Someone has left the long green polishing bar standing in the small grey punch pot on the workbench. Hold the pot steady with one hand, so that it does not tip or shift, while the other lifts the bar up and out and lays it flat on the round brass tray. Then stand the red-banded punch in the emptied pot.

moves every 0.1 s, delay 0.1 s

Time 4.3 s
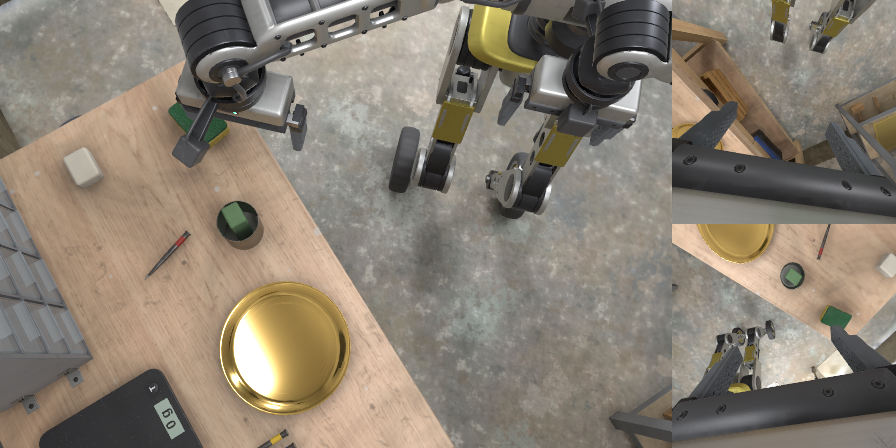C577 R476672318500600500403500523110e543618345 L571682323500600500597500477110e642623314

hold
R500503500 L500503500
R500510500e500509500 L500510500e500509500
R500518500e500518500 L500518500e500518500
R500521500e500522500 L500522500e500522500
R500519500e500521500 L500519500e500521500
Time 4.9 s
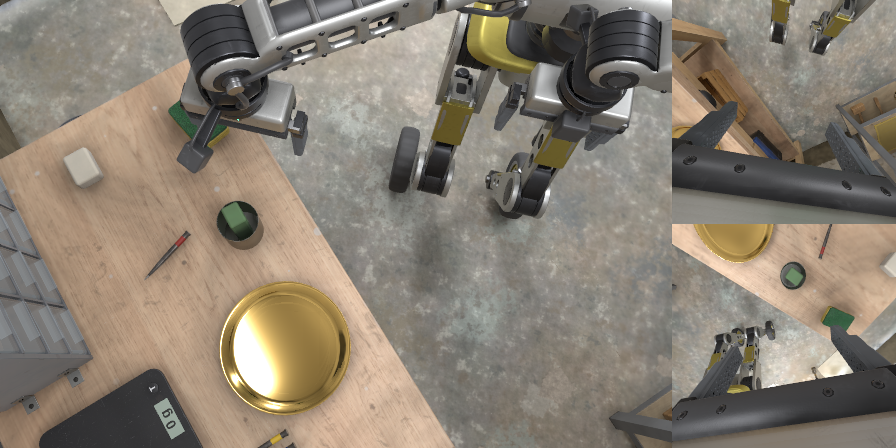C577 R476678318500600500403500523110e543622344 L571688323500600500597500477110e642627314

R500513500e500516501 L500513500e500516501
hold
hold
hold
hold
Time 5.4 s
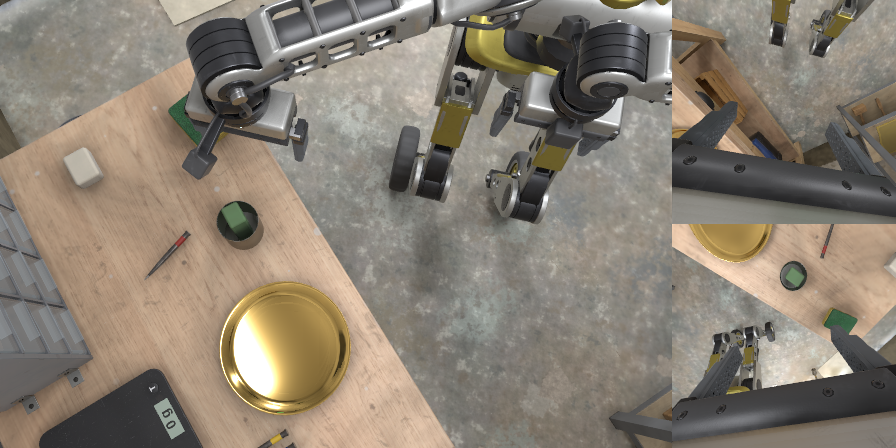C577 R476682318500600500403500523110e543628345 L571692323500600500597500477110e642633314

R499505499498501501500 L496504499502497502500
R499510498496503502500 L491508499504494504496
R498517496492506505500 L483514497508489508500
R497523495489508507500 L476520496511484511500
R496527494488509507500 L473523494513481513500
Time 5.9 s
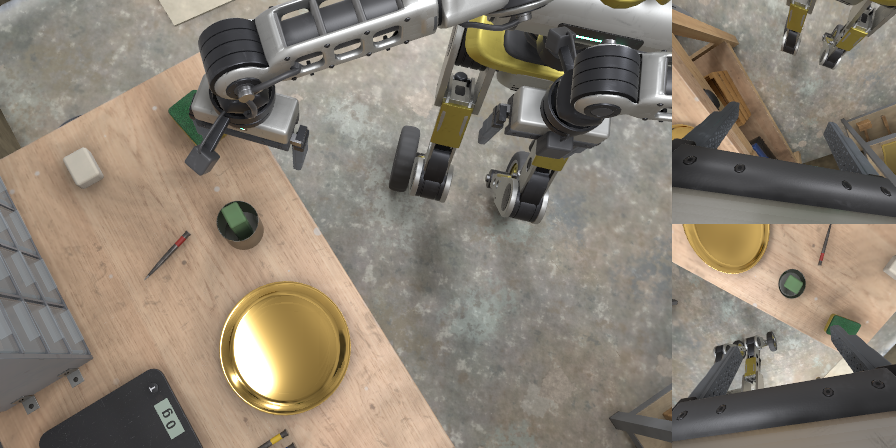C577 R475689317493599489405496531110e547629344 L564698322489599510599512493106e642637309

R496529494487510508500e512499502 L471524494514480514495
R495530494486511508500 L469524493514480515500
R496529494486510508500 L469524493514480515496
R495529494486510508500 L469523493514480514500e499518488
R495529494486510509500 L470523492514479514500
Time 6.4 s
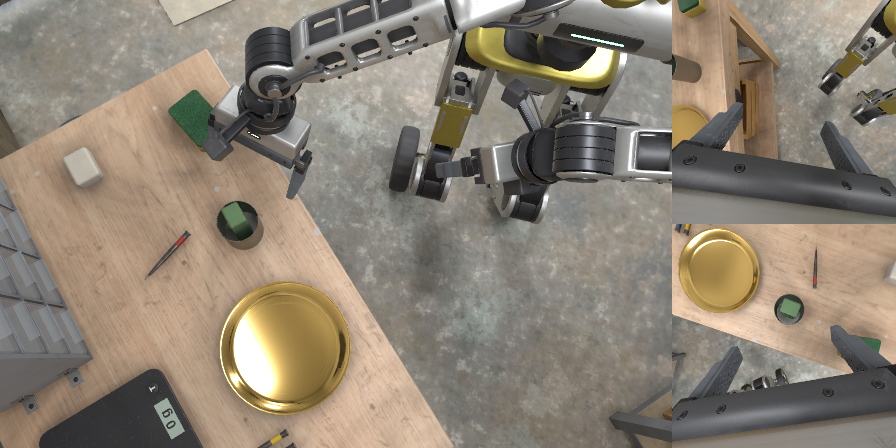C577 R473703314477593470412494547110e552629345 L550709319460589524590532530097e642646302

R495528495486510509500 L469523492514479515500
R495527495486510508500 L470522491513480515495
R496524496488510507500 L474519492512483512500
R497521498490509505500 L478516493510485510500
R497519498491507505500 L480515493509486510497
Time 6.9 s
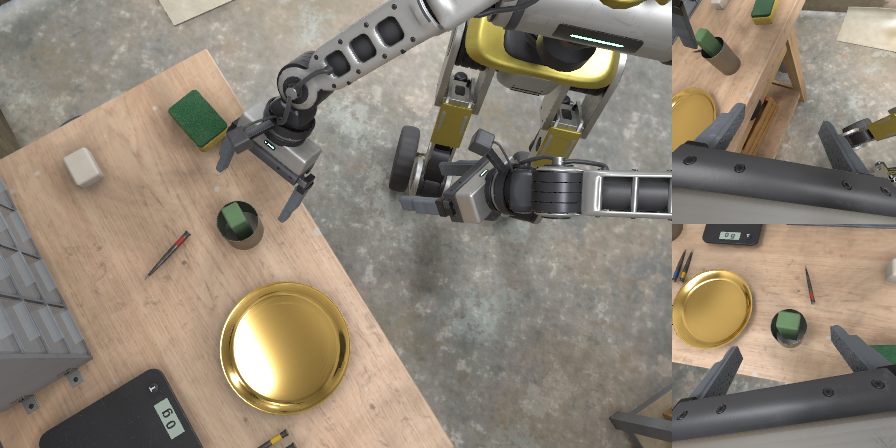C577 R471718311457578455424496565110e546627348 L533721314431568523561538569092e638657296

R496521496490508506500 L478517493510485511500
R495522495489508507500 L477518491511484512500
R495517497490506506500e510534466 L481514492509486510500
R497510498493505505500e503520482 L488508495506491506500
R498504500e501508493 L494504498503496503500
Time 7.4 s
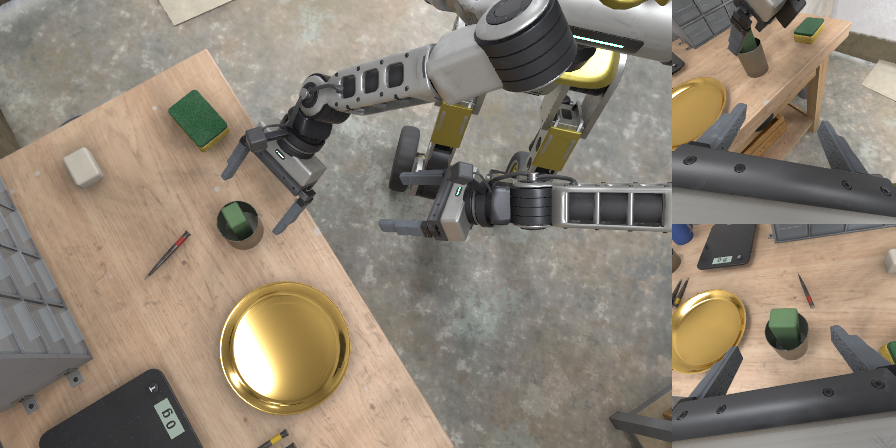C577 R469728310444565449433500574110e551642330 L523729311416552515536534587089e631662296

hold
hold
hold
R496506497
R492513493
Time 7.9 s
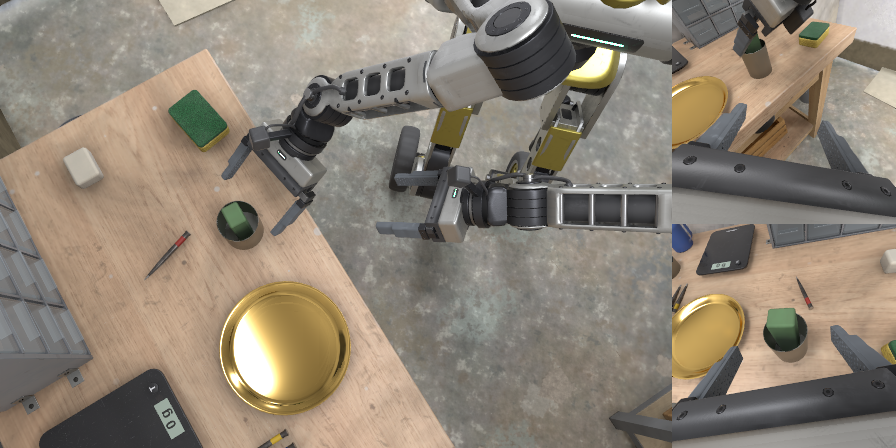C577 R468729309443564449434500575110e551644329 L523729311415550514534533588089e630663295

R488520490
R486523488
R487521489
R490516492
R494510495
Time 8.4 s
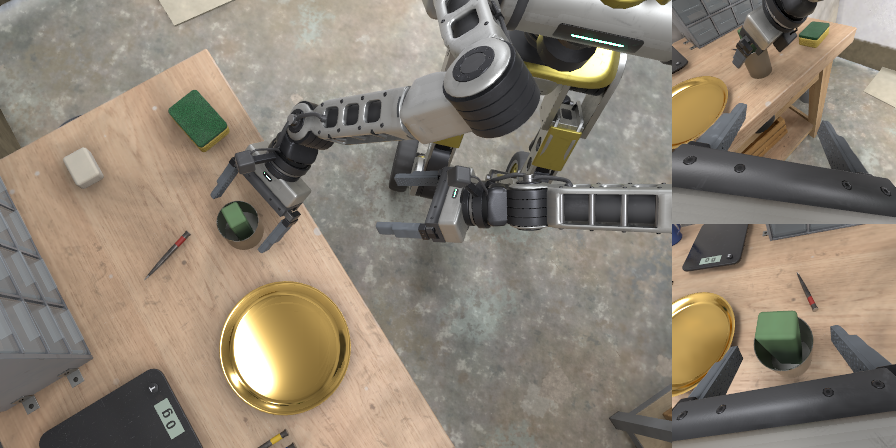C577 R462739304443564449434500575110e545652323 L523729311415551514534533588089e630663295

R496507497
hold
hold
hold
R500500500499500500460
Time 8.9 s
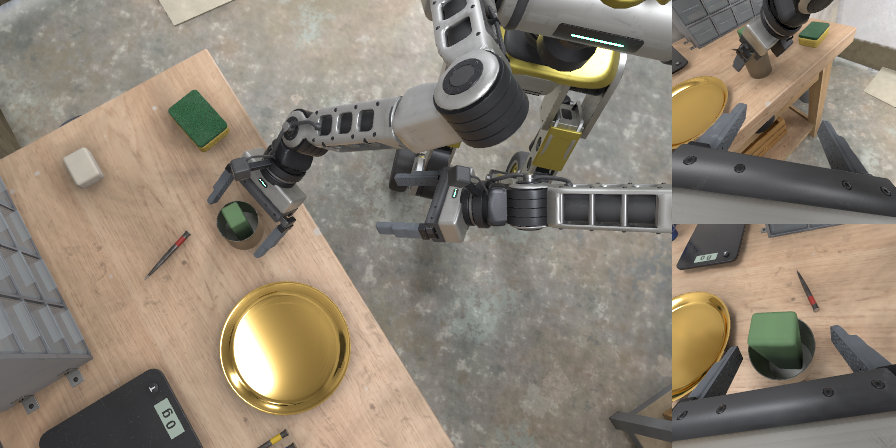C577 R460741303443564449434500575110e542655321 L523729311415551514534533588089e630663295

R500500499499500500460
R500500500500500500468
hold
hold
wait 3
R500496500 L496503499502497502500
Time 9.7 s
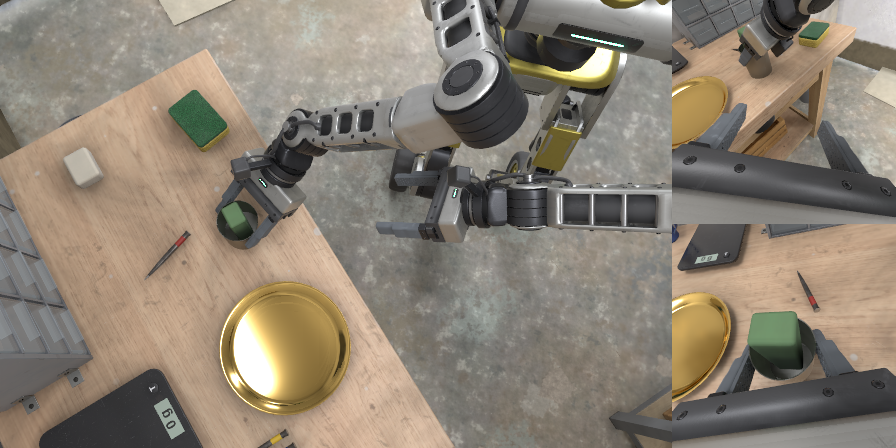C577 R460741303443564449434500575066e542656321 L523729311415551514534533588089e630663295

R500491500 L492506497504493504500
R500484500500499500500 L485512494507489507500
R502480500500498500500e502481511 L479516492510485511500
R504480498500494500500e499481512 L475521490513481513500
R507483497500490500500e495483512 L473523488514480514503e479549499
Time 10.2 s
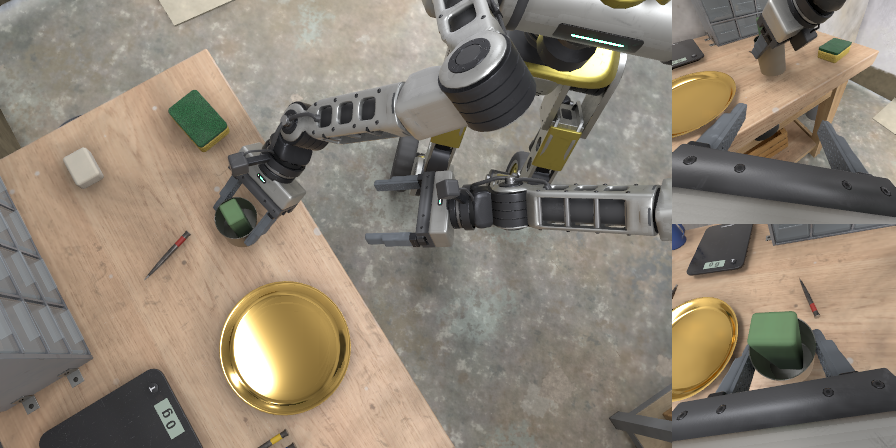C577 R461735303444565448432500573066e543650324 L515735308408538503513525596089e624668296

R509489496500484500500e490488509 L474522489514480514500e487562497
R512494494499480501500e485492506 L477520489513481513500e492565501
R514497494499478500500 L483516491509485510500e494554505
R515498495500477500500 L488511494506490507500e496536506
R516498495500476500500 L494505497
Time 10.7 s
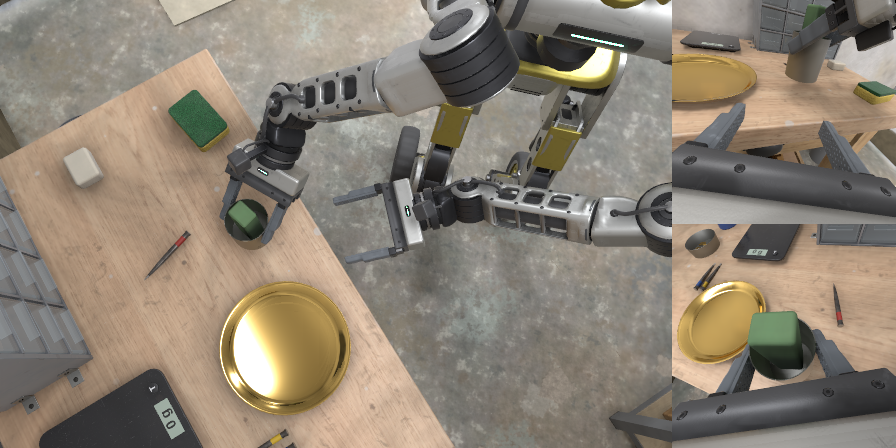C577 R468731300468565431410500543066e535644329 L503746302404518478478501597092e616700297

R516499495500477500500 L498502499501499501500
R515498496499477500500
R516499496499477500500
R516499496500477500500
R516498497500477501500
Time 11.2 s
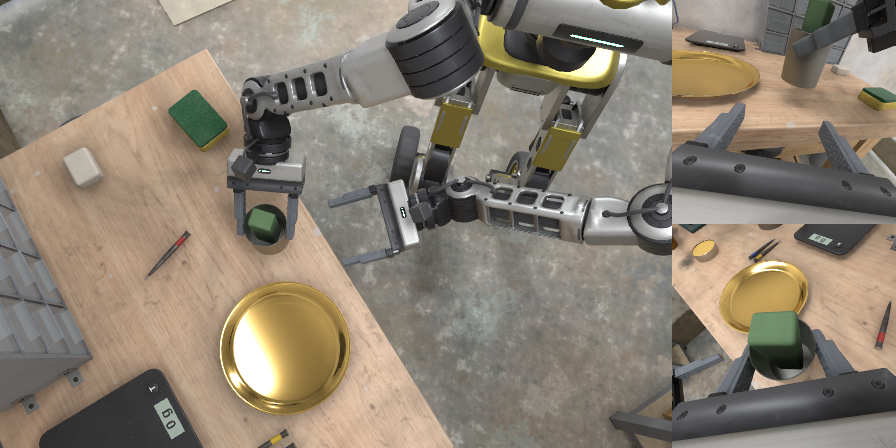C577 R476731298500564423400501501066e527644330 L502746302404518477477500597092e616701298

R516498498500476501500
R515499498500476500500
R515499498500477500500
R515498498499478500500
R514498499499479500500
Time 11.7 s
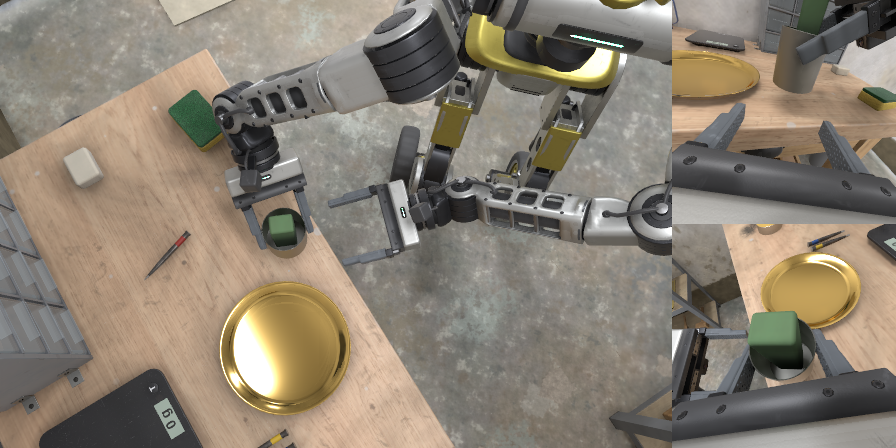C577 R485730297532564430409500458066e521647330 L502746302404518477477500597092e616701298

R512499499500481500500
R509499499500486500500
R506499500500491499500
R503499501
R501499500
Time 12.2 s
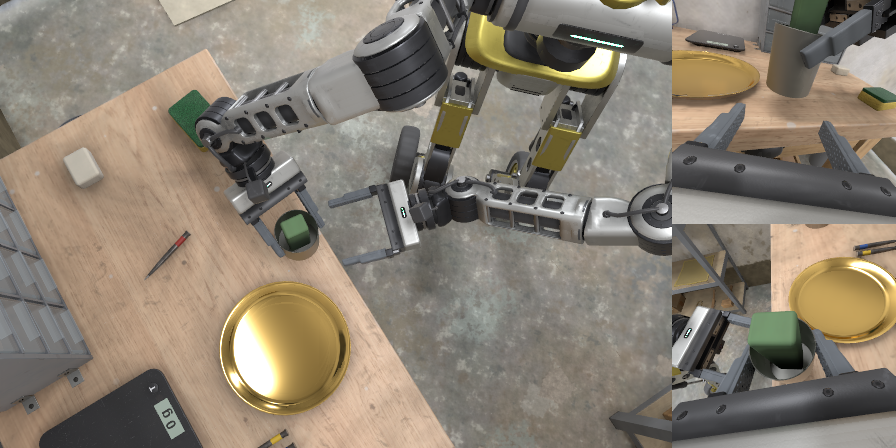C577 R489730296547564440421501439066e519650329 L502746302404518477477500597092e616701298

hold
hold
R500507500
R500515500
R500522501
